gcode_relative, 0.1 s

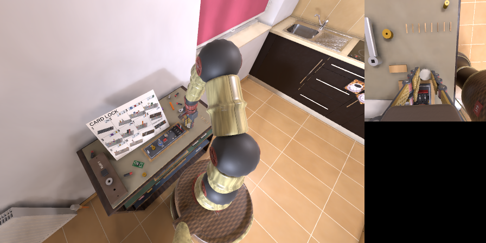R 463 -142 51, 0 0 -100, -98 -22 0, 30. Base. Camera 38 155 901, 47 -26 -84, -49 -87 0

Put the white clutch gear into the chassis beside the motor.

G91 G1 X-6.0 Y7.2 Z12.4 A0.0 B0.0 C0.0 S20.8
